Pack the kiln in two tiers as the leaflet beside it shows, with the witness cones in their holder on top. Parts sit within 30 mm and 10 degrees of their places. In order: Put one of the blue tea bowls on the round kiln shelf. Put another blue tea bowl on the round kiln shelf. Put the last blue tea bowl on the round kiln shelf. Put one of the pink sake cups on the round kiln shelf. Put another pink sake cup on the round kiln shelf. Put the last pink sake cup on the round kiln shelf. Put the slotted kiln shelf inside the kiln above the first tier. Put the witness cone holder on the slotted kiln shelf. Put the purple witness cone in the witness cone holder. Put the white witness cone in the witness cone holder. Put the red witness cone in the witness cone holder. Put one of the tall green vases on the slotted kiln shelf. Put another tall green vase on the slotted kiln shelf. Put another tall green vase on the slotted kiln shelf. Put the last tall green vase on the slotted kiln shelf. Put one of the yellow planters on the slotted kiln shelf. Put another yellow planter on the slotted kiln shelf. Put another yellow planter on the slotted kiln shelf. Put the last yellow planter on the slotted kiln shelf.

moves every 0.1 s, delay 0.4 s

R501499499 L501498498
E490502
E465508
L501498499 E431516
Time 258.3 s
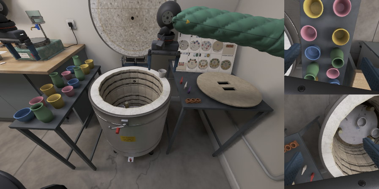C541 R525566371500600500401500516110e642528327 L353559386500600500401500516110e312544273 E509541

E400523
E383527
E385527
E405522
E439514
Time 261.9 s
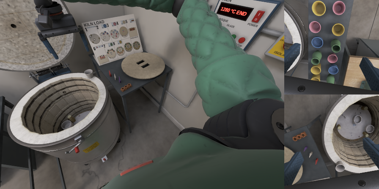C550 R428561355500600500414500450110e547523396 L286554258500600500414500450110e326539145 E470550

R502475499e494480500 L502475499e498471505
R502476499e494480500 L502475500e498472505
R502479499e494482500 L502477499e498473505
R502478500e494481500 L502478499e498473505
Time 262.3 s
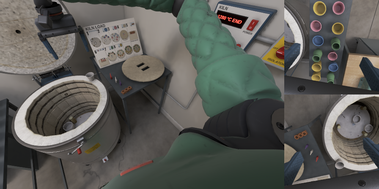C550 R429562355500600500414500450110e547523396 L286554258500600500414500450110e327539145 E470550

R501478500e494481500 L502476499e498473504
R502480499e494483500 L502480500e498474504
R502483499e494485501 L502482500e499475504
R502488500e495489501 L502487499e499480504
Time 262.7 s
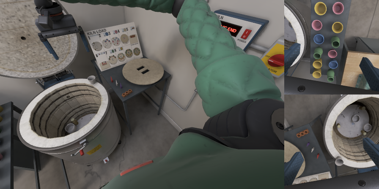C550 R429561355500600500414500450110e547523396 L286554258500600500414500450110e327539145 E470550

R502493500 L502493499
hold
hold
hold
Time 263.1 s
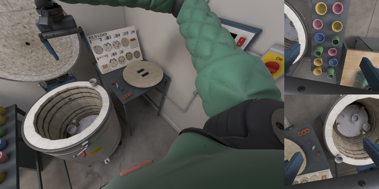C550 R429563355500600500414500450110e548524396 L286556258500600500414500450110e327540144 E470550

hold
R501500499
R493510501499497500500
R484522504498493499500
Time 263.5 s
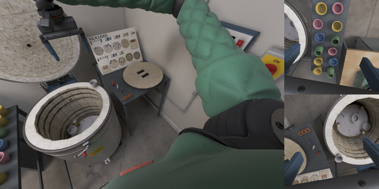C550 R429563355500600500414500450110e548525396 L286556258500600500414500450110e327541144 E470550

R476532507497488498500
R472537508496485497500
R471539507495484496500
R473538507495483496500e463524497
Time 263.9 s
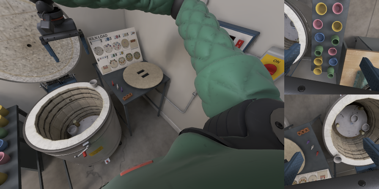C550 R425567356501600499416500446110e544528397 L286556258500600500414500450110e326541145 E470550

R475535507496482496500e462521495
R475534506496482496500e460520493
R474536506497483496500
R474536508497483496500
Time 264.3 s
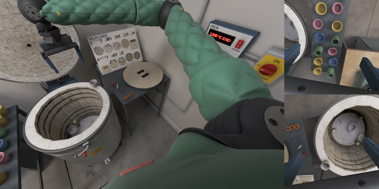C550 R413584359508599492431500428110e532538396 L286556258500600500414500450110e327541144 E470550

R475534508498485496500
R476533508498487496500
R480527506499491497500
R486520504500494499500
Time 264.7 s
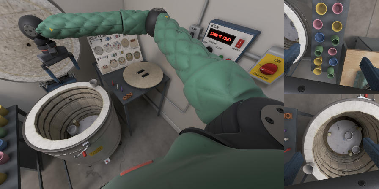C550 R401599363517598490451499413110e517545393 L286555258500600500414500450110e327540144 E470550

R493510502500496500500
hold
hold
hold
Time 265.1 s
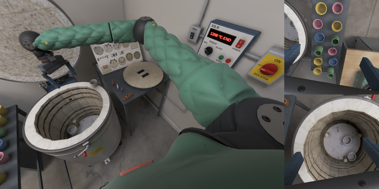C550 R393611365523597490465499407110e506551389 L287555258500600500414500450110e328540144 E470550

hold
hold
hold
R502497499
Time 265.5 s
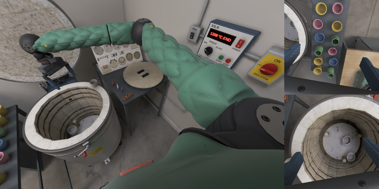C550 R392612366523597491466499406110e505552389 L287555258500600500414500450110e327540144 E470550

hold
hold
hold
hold
R513500507504501503500
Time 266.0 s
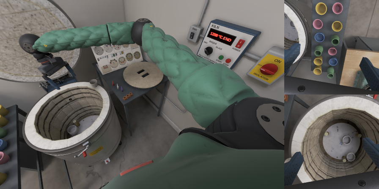C550 R392612366523597491466499406110e506552389 L287555258500600500414500450110e327540144 E470550

R525502514508502505500
R534503519512503508500
R534503518514503509500
R532503518515503509500
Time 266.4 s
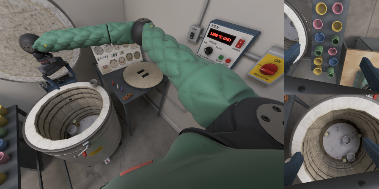C550 R393612366522597493466501406110e508551390 L287555258500600500414500450110e328540144 E470550

R529503517515504508500
R527503517515505508500
R526502517515505508500
R527502517515506508500
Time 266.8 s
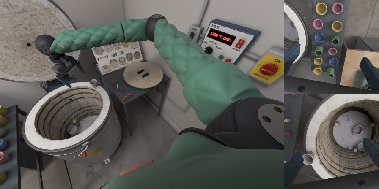C550 R406614374510599511461514409110e525549395 L287555258500600500414500450110e327540144 E470550

R527501516515506507500
R528501516515507507500
R528500516515507507500
R529501516515508506500
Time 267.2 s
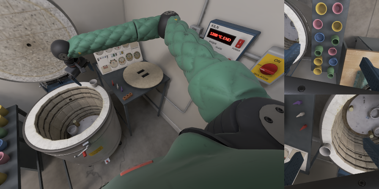C550 R417615382500595532451528417110e539546397 L286555258500600500414500450110e327540144 E470550

R529500516515508506500
R531501517514508506500
R533501517514508506500
R530501515511507504500
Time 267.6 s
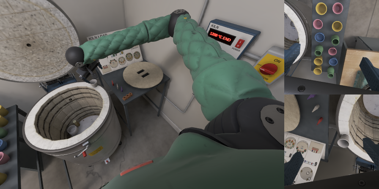C550 R428616389496585552440539430110e549546398 L286555258500600500414500450110e327540144 E470550

R525500512508505503500
R514500507505503502500
hold
R501499499
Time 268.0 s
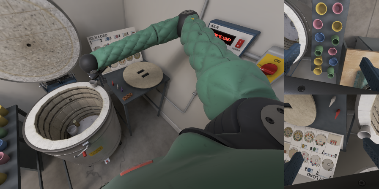C550 R440617396496574567430546445110e559546398 L286555258500600500414500450110e327540144 E470550

hold
hold
hold
hold
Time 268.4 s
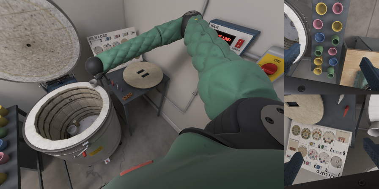C550 R443618398496571571428547449110e561547398 L286555258500600500414500450110e326540144 E470550

R503499500
hold
hold
hold
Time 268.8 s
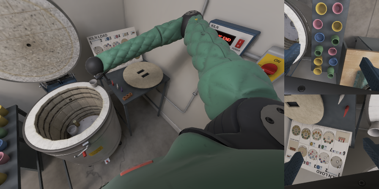C550 R443618398497571571428547449110e562547398 L286555258500600500414500450110e327540144 E470550

B501500502
B503502509
B507503519
B511505529
B514507539
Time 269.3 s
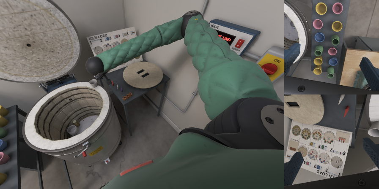C550 R444618398497571571428547449110e562547398 L286555258500600500414500450110e326540144 E470550

B517509548
R501498499 B520510557
B523512565
B524513570
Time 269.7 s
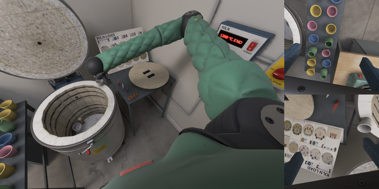C550 R443618398496571570428547449110e560547398 L285555258500600500414500450110e326540144 E470550

B526515576
B528516581
B529516582
B529516582
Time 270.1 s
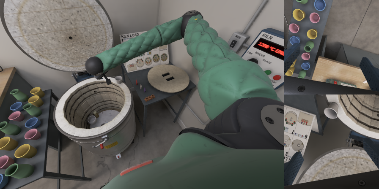C550 R443618398497571570428547449110e562547398 L286555257500600500414500450110e326541144 E470550

B529516585
B528516582
B527515577
B526514576
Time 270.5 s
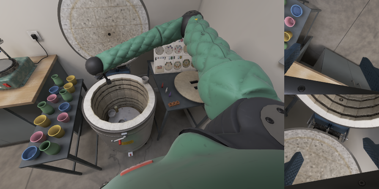C550 R444618397497571570428547449110e562547398 L286555257500600500414500449110e327541144 E470550

B524513568
B522512562
B519510554
B516508547
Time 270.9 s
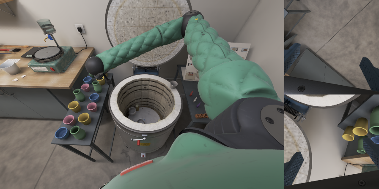C550 R444618397497571571428547449110e563547398 L286555257500600500414500450110e327541144 E470550

B513506537
B509505526
B505503516
hold
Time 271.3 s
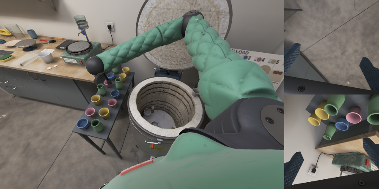C550 R444618398497571571428547449110e563547398 L287555257500600500414500450110e327541144 E470550

hold
hold
hold
hold
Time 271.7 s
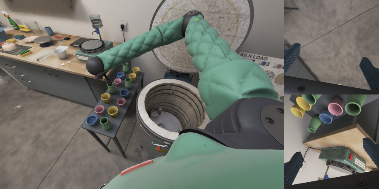C550 R444617398497571571428547449110e563547398 L287555258500600500414500450110e327541144 E470550

hold
hold
hold
hold
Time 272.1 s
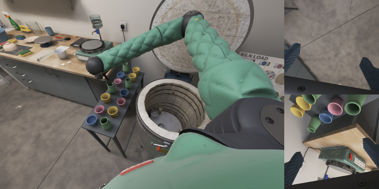C550 R444618398497571571428547449110e562547398 L286555258500600500414500450110e326540144 E470550

R509511502500500500486
R515525505
R521536508
R524540509499501500500
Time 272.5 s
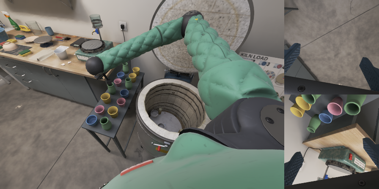C550 R444618398497571571428547449110e562547398 L286555258500600500414500450110e327540144 E470550

R522534506496505500500
R516523503493510499500
R511514501491514499500
R509511499490515500500
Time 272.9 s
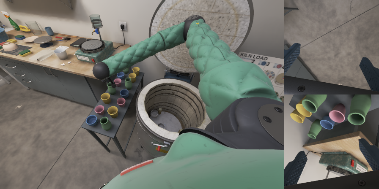C550 R451631401497571570428547449096e568553398 L286555258500600500414500450110e327540144 E470550

R508509499490516501500 L501499499
R508508499490516502500
R508508499490516502500
R507507498490515503500
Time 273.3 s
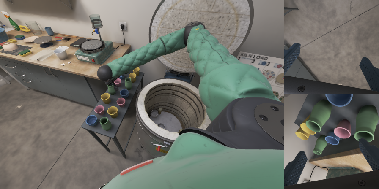C550 R456639402509579561420542458096e568558397 L286555258500600500414500450110e326541144 E470550

R506507498490515504500
R506507498490515504500
R505506498491515504500
R505507498492515505500
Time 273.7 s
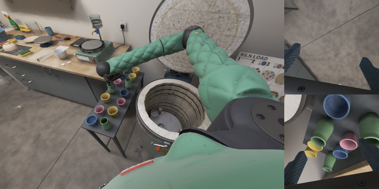C550 R458643401519587545410534472096e569563397 L286555258500600500414500450110e327541144 E470550

R504506499492516506500
R504507498492516507500
R504506499493515507500
R505506499494515507500
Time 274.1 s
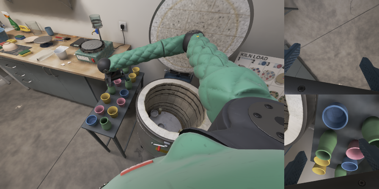C550 R460646401522593529404526489096e572567396 L286555258500600500414500450110e327541144 E470550

R504506498494516508500
R503506499494516508500
R504507500495515508500
R504507500496516509500
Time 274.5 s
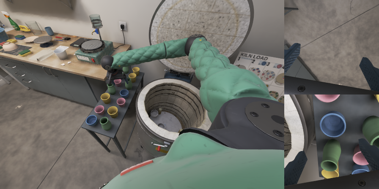C550 R461650400517597514402516508096e577572394 L286555258500600500414500450110e326541144 E470550

R504509500496516509500
R504507501497515508500
R504505500498509505500
hold
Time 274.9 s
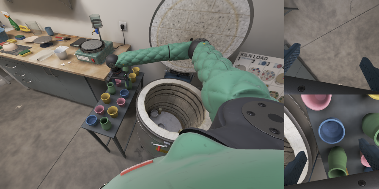C550 R462653400508600504405506530096e583576392 L286555257500600500414500450110e326541144 E470550

R501499500500500501500
hold
R501501500
R502512499
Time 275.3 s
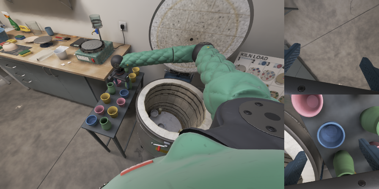C550 R463655400500600500410500543096e587579390 L286555257500600500414500450110e326541144 E470550

R503525499
R503533500
R502536501
R502535500e490514499
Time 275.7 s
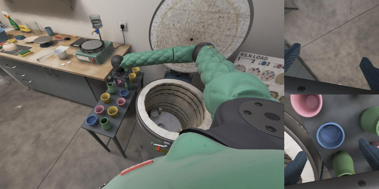C550 R463657400500600500410500543096e588580390 L286555258500600500414500450110e326541144 E470550

R502529499
R502523500
R502519500
R502510500
